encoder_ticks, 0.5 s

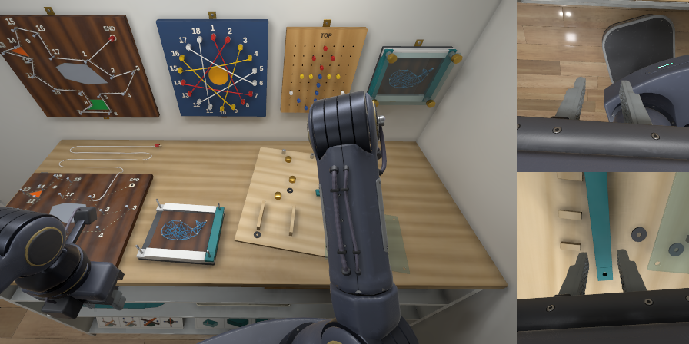R joints -12 48 -58 85 27 55 61, 486 -416 69, 0 0 -100, -96 28 0, 34. L joints -17 -13 3 129 -19 72 7, 253 200 221, 0 0 -100, -34 -94 0, 40. Torso joints 509. Base. Head -16 47. Camera 48 -23 702, 65 -19 -73, -28 -96 0
1915,2593,1383,3018,2359,2676,2737,34,1859,1903,2086,3516,1831,2866,2132,40,509,0,0,2048,1861,2584

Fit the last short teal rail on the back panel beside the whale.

1952,2616,1408,3021,2376,2641,2716,34,1859,1903,2086,3516,1831,2866,2132,40,509,0,0,2048,1861,2584
